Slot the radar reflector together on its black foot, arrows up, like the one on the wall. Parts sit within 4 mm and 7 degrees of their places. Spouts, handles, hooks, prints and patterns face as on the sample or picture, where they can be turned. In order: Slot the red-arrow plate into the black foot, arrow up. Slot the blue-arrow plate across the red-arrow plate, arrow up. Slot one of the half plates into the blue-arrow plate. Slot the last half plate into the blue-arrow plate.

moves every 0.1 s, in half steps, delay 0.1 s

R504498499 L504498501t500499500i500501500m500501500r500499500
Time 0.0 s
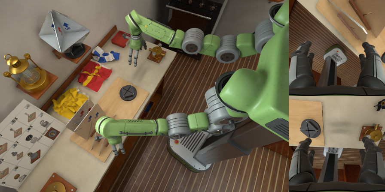C563 R483699422499600500542501591126t518426647i518574647m482574647r482426647e557652401 L457724296499600501478499598126t518574647i518426647m482426647r482574647e533678301

R506496500499502502500 L504498493495498503500t500494500i500506500m500506500r500494500
R510494501 L504498480490496505500t500488500i500512500m500512500r500488500
R512494503501506504500 L499502462479490508500t500489500i500512500m500512500r500488500
R510494503500508506500 L494506444467484513500t500491500i500511500m500511500r500489500
R506496502498512508500 L485514423451478519500t500494500i500511500m500511500r500489500
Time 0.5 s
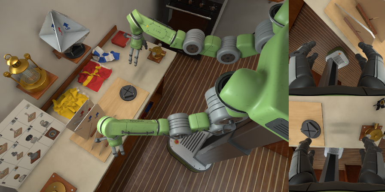C563 R484698422497600500545501589126t518426647i518574647m482574647r482426647e558653401 L456724290495599490473508596108t518562647i518439647m482439647r482561647e534679301

R506496502497514510500 L479516402439474524500t500495500i500511500m500511500r500489500
R507494504497518512500 L469512393433472530500t500495500i500511500m500511500r500489500
R509492505496520513500 L463500393428476539500t500493500i500511500m500511500r500489500
R513488506495522515500 L455482405430486548500t500492500i500511500m500511500r500489500
R517486507495524517500 L449462418432496555500t500491500i500512500m500512500r500488500
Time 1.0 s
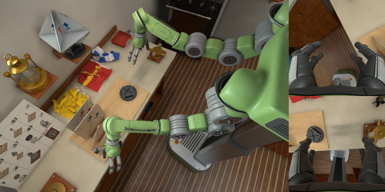C563 R485697423487599498557509582126t518426647i518574647m482574647r482426647e562659401 L448726263481576438447545572082t518552647i518455647m482455647r482545647e537688303

R521478508496528522500 L444448436436508561500t500491500i500512500m500512500r500488500
R525474507496528522500 L438440455444520565500t500491500i500512500m500512500r500488500
R529470508493528523500 L433436478454534566500t500492500i500512500m500512500r500488500
R531466507493528523500 L431434501462546564500t500490500i500506500m500506500r500494500
R538460507493528525500 L437438521475558557500t500488500i500505500m500505500r500495500
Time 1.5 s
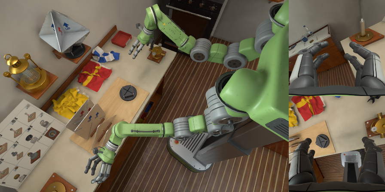C563 R489690425468595499572525565126t518426647i518574647m482574647r482426647e571669401 L431711250444520420431542559051t518539647i518472647m482472647r482528647e543698303

R541456508495526526500 L445444538487570550500t500488500
R541456508495524524500 L462452545498572541500t500496499i500509498m500509498r500491498
R540460507494520519500 L480460548504568530500t500486495i500523492m500523492r500477492
R536464506495516517500 L489462551506566521500t500497500i500499500m500499500r500501500
R538464507497516518500 L497458560508572515500i500493502m500493502r500507502
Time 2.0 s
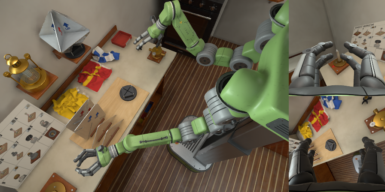C563 R498680427449586503577544547126t518426647i518574647m482574647r482426647e581677401 L419698261408488462460524589019t518522645i518487643m482487643r482513643e551704301

R542460506497518518500 L506450573509580513500
R546456505496520520500 L521444585506586508500
R549456504496518520500 L529442594501588502500t500501500
R551458504496518520500 L528454602493588494500
R551458504496516520500 L520466608487586488500e433480464
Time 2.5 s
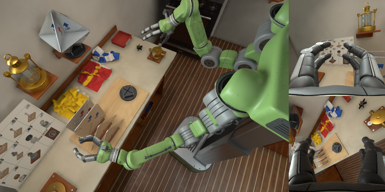C563 R509669428436576510574558533126t518426647i518574647m482574647r482426647e589682400 L421686284406483529526518595033t518524647i518476647m482476647r482524647e551706297

R551460503497516518500 L509478617477582481500e413470462
R550460500497516518500 L499488625469580476500e397456468
R550460500497516518500 L488492632464574473500e383442478
R552462501497516518500 L481494636460566472500e378430496
R554462499497516518500 L482490641458558473500e380422517
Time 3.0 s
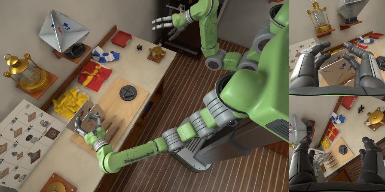C563 R521658429426565518567571521126t518426647i518574647m482574647r482426647e596686399 L422684316445512582582524552033t518525647i518476647m482476647r482524647e530697290

R555462497495516517500 L487482642458550473500e390416534
R556464495495514517500 L496478641459544476500e401414552
R554464495497514518500 L503472640460540480500e412410566
R550468494497514516500 L516466638459536484500e427410577
R546470493496512513500 L529460636458532486500e442410583
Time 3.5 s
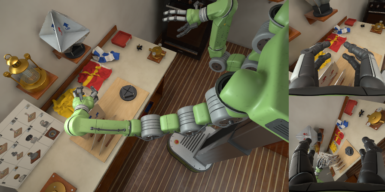C563 R535648428419552528556582509126t518426647i518574647m482574647r482426647e604689398 L421680356490553584599513503033t518525647i518476647m482476647r482524647e500672303

R542472493496510513500 L543454631460528488500e458412592
R537476494497508512500 L551452625461526491500e468414595
R531482494498506508500 L554454616462524493500e479414592
R524484495498506506500 L550456606466522494500
R518488497500504506500 L540468578476516495500
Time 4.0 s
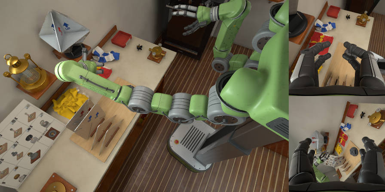C563 R542643427417546532549587503126t518426647i518574647m482574647r482426647e607689397 L431671384512576564598502480033t518525647i518476647m482476647r482524647e493655322

R513492498501502504500 L527478550484510497500
L514490523
L507492506498502499500
R503498497
hold
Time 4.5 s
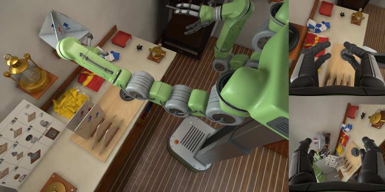C563 R544641427416544533547588503126t518426647i518574647m482574647r482426647e608689397 L436667393518582554596497473033t518525647i518476647m482476647r482524647e492643332

hold
hold
L506498500
R506498500
L506496500
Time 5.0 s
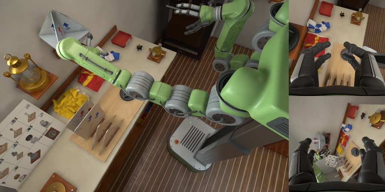C563 R544641426417544533547588503126t518426647i518574647m482574647r482426647e608689397 L436668393518582555596497473033t518525647i518476647m482476647r482524647e492643332

hold
hold
hold
B500501500
B498506498
B496513496
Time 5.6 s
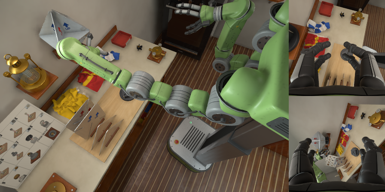C563 R544641426416544533547588503126t518426647i518574647m482574647r482426647e608689397 L436667393518582555596497473033t518525647i518476647m482476647r482524647e492643332

B493521493
B491529491
B488536488
B486543486
B485548485
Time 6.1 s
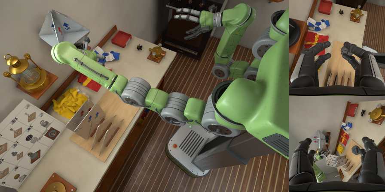C563 R543641416417544536547588501126t518426647i518574647m482574647r482426647e605689385 L433667386519582554595497470033t518525647i518476647m482476647r482524647e488643324

B484553483
B482557481
B481561480
B480563480
B480565479
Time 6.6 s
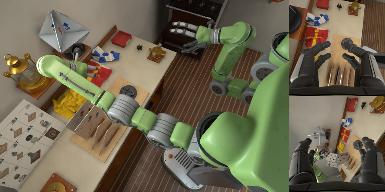C563 R535641390420544542547588498126t518426647i518574647m482574647r482426647e595689353 L424667368523582552593497463033t518525647i518476647m482476647r482524647e474643301

B479566479
B480566479
B480565479
B481563479
B481560480
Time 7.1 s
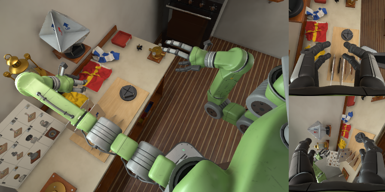C563 R527641365423544547547588495126t518426647i518574647m482574647r482426647e585689328 L414667351527582551590497457033t518525647i518476647m482476647r482524647e461643283

B482556482
B483552484
B485546485
B487541487
B489534489
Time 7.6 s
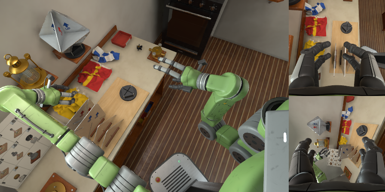C563 R518641344427544552547588492126t518426647i518574647m482574647r482426647e574689303 L405667337530582549587497452033t518525647i518476647m482476647r482524647e447643266

B492527491
B494520493
B496513496
hold
hold
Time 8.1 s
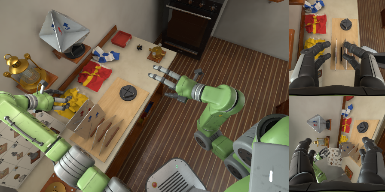C563 R514641335428544554547588491126t518426647i518574647m482574647r482426647e568689291 L401667331531582548586497449033t518525647i518476647m482476647r482524647e440643258

hold
hold
hold
hold
R501500496 L501500496
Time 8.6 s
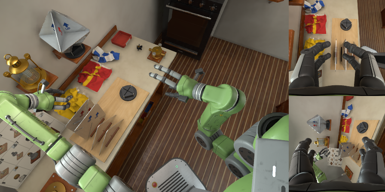C563 R515641336428544554546588491126t518426647i518574647m482574647r482426647e568689291 L401667332531582548586497449033t518525647i518476647m482476647r482524647e440643258

R503508497e499510502 L503508497e499510502
R504524499e498526501 L504524499e499524502
R504542501e500542500 L504542499e499540502
R502554501e501554498 L504552499e499550502
R502554501e501554498 L504552499e500552500
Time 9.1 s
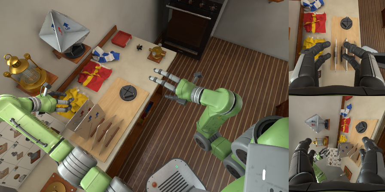C563 R514647336428544554546588491126t518426647i518574647m482574647r482426647e568694291 L401674331531582548586497449033t518525647i518476647m482476647r482524647e440648258

R502550499e500550500 L502548499e499548502
R503544497e499548502 L503544497e499546502
R503544497e497546503 L503542497e499544502
R502536499e494538507 L504536499e499538502
R502522499e493526508 L504522499e497526503
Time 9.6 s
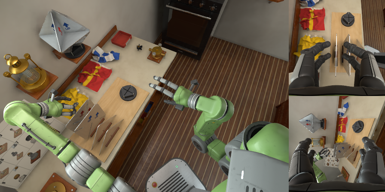C563 R514660336428544554546588491126t518426647i518574647m482574647r482426647e568707290 L401686331531582548586497449033t518525647i518476647m482476647r482524647e440661258

Re496510507
hold
hold
hold
hold
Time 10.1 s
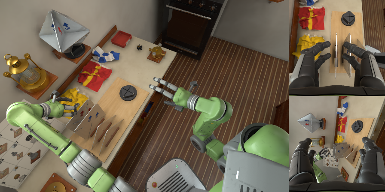C563 R514662336428544554546588491126t518426647i518574647m482574647r482426647e568710291 L401688331531582548586497449033t518525647i518476647m482476647r482524647e440664258

L505510504t500495500i500505500m500505500r500495500
L508522509
L513540514t500495500i500505500m500505500r500495500
L514550517t500495500i500505500m500505500r500495500
L518558518t500495500i500505500m500505500r500495500
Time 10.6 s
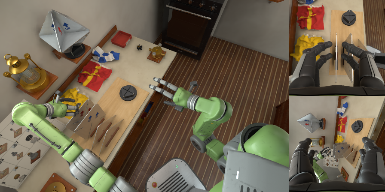C563 R514662336428544554546588491126t518426647i518574647m482574647r482426647e568710291 L402694334531582548586497449023t518519647i518481647m482481647r482519647e441667259

L515556519t500495500i500505500m500505500r500495500
L516556517t500495500i500505500m500505500r500495500
L513548514t500495500i500505500m500505500r500495500
L512538510t500495500i500505500m500505500r500495500
L509526505t500495500i500505500m500505500r500494500
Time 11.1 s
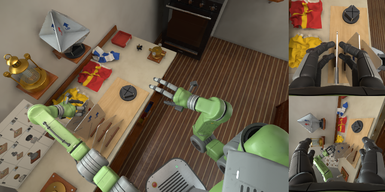C563 R514662336428544554546588491126t518426647i518574647m482574647r482426647e568710291 L405708338531582548586497449008t518511647i518488647m482488647r482512647e444675260

L506512502t500495500i500506500m500506500r500494500
Lt500495500i500506500m500506500r500494500
L502498499t500494497i500509496m500509496r500491496
Lt500482489i500526484m500526484r500474484
L504498499t500472481i500539470m500539470r500461470
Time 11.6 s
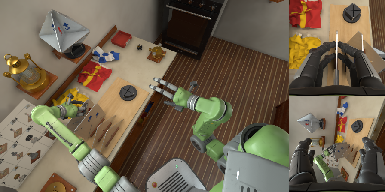C563 R514662336428544554546588491126t518426647i518574647m482574647r482426647e568710291 L406711339531582548586497449000t518507647i518492647m482492647r482507647e444677260

L504488499t500470479i500541467m500541467r500459467
L504474499r500460468
L505454504
L510440509502500499500t500472480
L521436527510500495500
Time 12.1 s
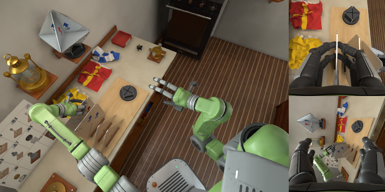C563 R514662336428544554546588491126t518426647i518574647m482574647r482426647e568710291 L406705340531582549586497449000t518505645i518494646m482494646r482506646e444675261

R504500499 L535442544517500491500
L546452564524500488500
L551460573529500486500
L557466577532500482500e516522515
L559470576535498481500
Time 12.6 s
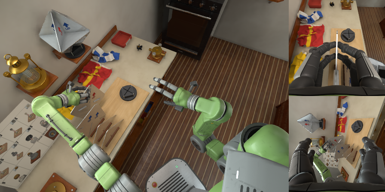C563 R514662336428544554546588491126t518426647i518574647m482574647r482426647e568710291 L416693355539567563586498449000t518505645i518494646m482494646r482506646e446672264

L563474575535498481500
L567476572534498483500
L575488564534500483500
L582492555534500483500
L588500542530498482500
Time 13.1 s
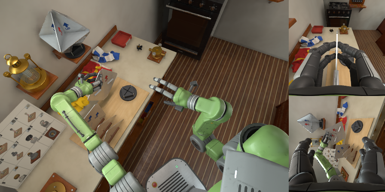C563 R514662336428544554546588491126t518426647i518574647m482574647r482426647e567710291 L433688374547539579586500449000t518505645i518494646m482494646r482506646e452680268

L592504529527498485500
L586508511522500490500
L576506495514500494500
L558506488507500496500
L543504490505500497500
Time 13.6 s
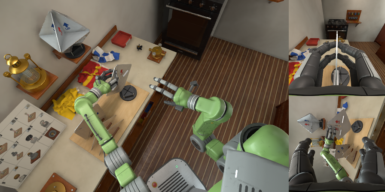C563 R514662336428544554546588491126t518426647i518574647m482574647r482426647e567710291 L454689379549520585587501450000t518505645i518494646m482494646r482506646e465696265

L527500493504500499500
L518500495
L510500495
L506498495
hold
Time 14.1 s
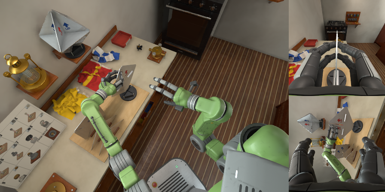C563 R514662336428544554546588491126t518426647i518574647m482574647r482426647e567710292 L459690378549518585587501450000t518505645i518494646m482494646r482506646e469701263

L503498497
hold
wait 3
L499496496
hold
hold
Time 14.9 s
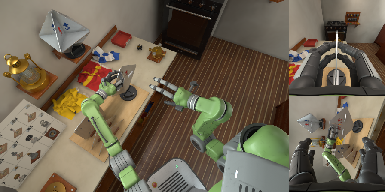C563 R514662336428544554546588491126t518426647i518574647m482574647r482426647e567710292 L459690378549518585587501450000t518505645i518494646m482494646r482506646e469701263

hold
L502506499502498499500
L502514499
L502520499
L502516499
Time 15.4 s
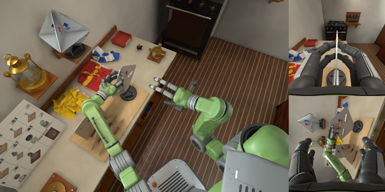C563 R514662336428544554546588491126t518426647i518574647m482574647r482426647e567710292 L459691378548517586587501451000t518505645i518494646m482494646r482506646e470702262

L502520499501500498500
L501522498
L501524498
L501524496
L501520496
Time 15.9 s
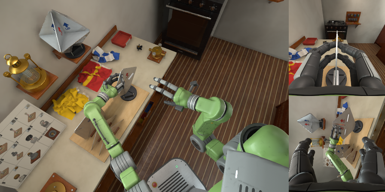C563 R514662336428544554546588491126t518426647i518574647m482574647r482426647e567710292 L459698379548517586587501451000t518505645i518494646m482494646r482506646e470704261

L501514496
L501506498t500472482
L501504498
hold
hold
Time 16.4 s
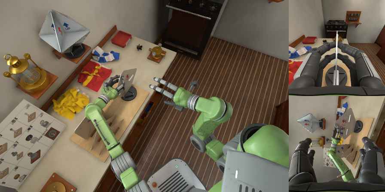C563 R514662336428544554546588491126t518426647i518574647m482574647r482426647e567710292 L459701378548516586587501451000t518505645i518494646m482494646r482506646e471705261

Lt500485492i500523487m500523487r500477487
Lt500499500i500501500m500501500r500499500
Lt500501500i500499500m500499500r500501500
Lt500501500i500499500m500499500r500501500
Lt500502499i500499499m500499499r500501499
L502500499t500502499i500498499m500498499r500502499
Lt500509500i500491500m500491500r500510500
Lt500514500i500486500m500486500r500516500
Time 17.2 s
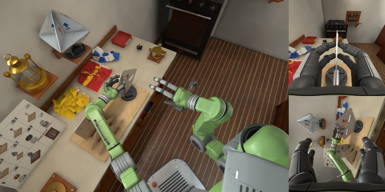C563 R514662336428544554546588491126t518426647i518574647m482574647r482426647e567710292 L459701378548516586587500451004t518510645i518490646m482490646r482509646e471705261

Lt500513501i500487501m500487501r500514501
hold
hold
hold
L498492491
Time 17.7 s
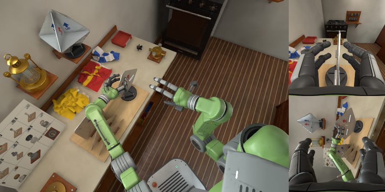C563 R514662336428544554546588491126t518426647i518574647m482574647r482426647e567710292 L459701378548516586587501451032t518524646i518476647m482476647r482524647e471705261

L492484483
L484468468
L476452455
L464450439495500503500
L449460427485502508500
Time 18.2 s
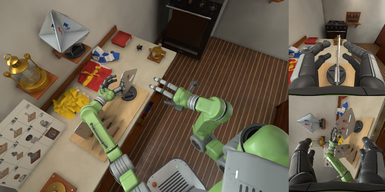C563 R515662336428544554546588491126t518426647i518574647m482574647r482426647e567710292 L454693370548518586587501451032t518524646i518476647m482476647r482524647e468705257

L436474419478502512500
L429490417470502516500
L428502418466502517500
L427504420465502519500
L429508421463502518500
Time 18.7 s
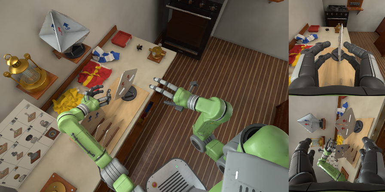C563 R514662336428544554546588491126t518426647i518574647m482574647r482426647e567710292 L436692349545544578587500450032t518524646i518476647m482476647r482524647e459699253

Re500500500 L429506421463502518500e457458498
L433508424465502519500
L437508430468502518500
L445506440471502514500
L456504450476502512500
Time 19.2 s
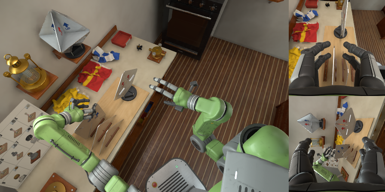C563 R514662336428544554546588491126t518426647i518574647m482574647r482426647e567710291 L421695332538568563586498450032t518524646i518476647m482476647r482524647e451691252

L469504462481500509500
L481502473487500509500
L489500486
L498498493497500503500
hold
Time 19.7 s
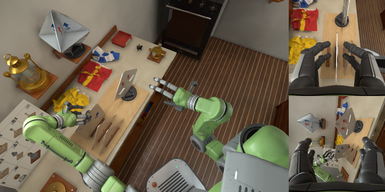C563 R514662336428544554546588491126t518426647i518574647m482574647r482426647e567710291 L414696324534577554586498450032t518524646i518476647m482476647r482524647e448684251

L502498499
hold
L504502501t500495500i500506500m500505500r500495500
L505510504
L508520507t500495500i500506500m500505500r500495500
L510528509498502499500t500495500i500506500m500505500r500495500
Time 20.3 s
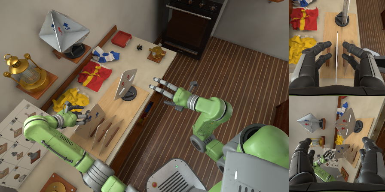C563 R514662336428544554546588491126t518426647i518574647m482574647r482426647e567710291 L414697325533578553586498450025t518520647i518479647m482479647r482521647e448685251

L511534512t500495500i500506500m500505500r500495500
L511538512t500495500i500506500m500505500r500495500
L513538512t500495500i500506500m500505500r500495500
L511534512t500495500i500506500m500505500r500495500
L510528509t500495500i500506500m500506500r500495500
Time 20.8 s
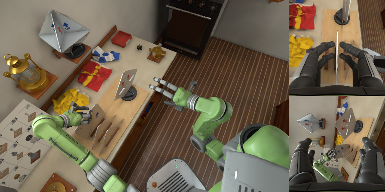C563 R514662336428544554546588491126t518426647i518574647m482574647r482426647e567710291 L416706328534578552586497449010t518513646i518488647m482486647r482515647e450690252

L509520505t500495500i500506500m500506500r500495500
L506512502t500495500m500506500r500495500
Lt500501500i500501499m500505500r500494500
Lt500494497i500511495m500508496r500492496
Lt500482490i500528484m500525485r500476486
